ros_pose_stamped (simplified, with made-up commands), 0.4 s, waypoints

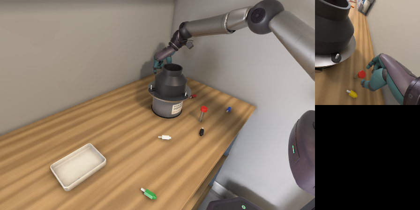R 727 -156 100, 0 0 -100, 59 81 0, 24, tips 14 19 125, 15 74 125, 7 43 75, -10 41 66, -21 39 59. Base. Camera 307 546 483, 42 -70 -58, -82 -56 8
pose: {position: {x: 0.7273, y: -0.1556, z: 0.0996}, orientation: {x: 0.309, y: 0.951, z: 0.001, w: 0.001}}
gripper: {position: 0.0243}
thumb: {thumb_x: 0.0144, thumb_y: 0.0193, thumb_z: 0.1245}
index: {index_x: 0.0150, index_y: 0.0740, index_z: 0.1254}
middle: {middle_x: 0.0065, middle_y: 0.0432, middle_z: 0.0745}
ring: {ring_x: -0.0098, ring_y: 0.0405, ring_z: 0.0658}
little: {little_x: -0.0212, little_y: 0.0393, little_z: 0.0595}
base: {forward: 0.0000, left: 0.0000, turn_left: 0.000}

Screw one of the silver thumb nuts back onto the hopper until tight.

pose: {position: {x: 0.7266, y: -0.1514, z: 0.0742}, orientation: {x: 0.309, y: 0.951, z: 0.001, w: 0.000}}
gripper: {position: 0.0242}
thumb: {thumb_x: 0.0145, thumb_y: 0.0192, thumb_z: 0.1245}
index: {index_x: 0.0148, index_y: 0.0742, index_z: 0.1254}
middle: {middle_x: 0.0065, middle_y: 0.0432, middle_z: 0.0746}
ring: {ring_x: -0.0099, ring_y: 0.0408, ring_z: 0.0659}
little: {little_x: -0.0205, little_y: 0.0388, little_z: 0.0595}
base: {forward: 0.0000, left: 0.0001, turn_left: 0.001}
